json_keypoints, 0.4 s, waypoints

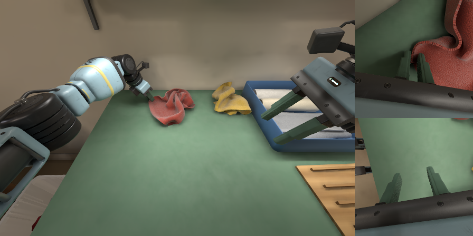R 404 -199 213, 8 42 -90, 100 -1 9, 51. L 765 135 17, 26 -33 -91, -72 -69 5, 14. Base. Head 0 45. Camera 224 0 416, 71 0 -71, 0 -100 0
{"right": {"points": [393.8, -250.2, 320.9, 368.6, -199.2, 209.5, 438.9, -199.7, 215.7]}, "left": {"points": [734.2, 174.3, 126.3, 752.4, 122.9, 18.1, 777.2, 146.4, 16.5]}, "base": [0.0, 0.0, 0.000], "head": [0.000, 0.785]}

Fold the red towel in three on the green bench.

{"right": {"points": [394.3, -250.3, 320.7, 369.0, -199.4, 209.3, 439.3, -199.9, 215.5]}, "left": {"points": [730.3, 169.8, 123.4, 750.7, 120.3, 15.0, 771.4, 140.0, 13.7]}, "head": [0.000, 0.782]}
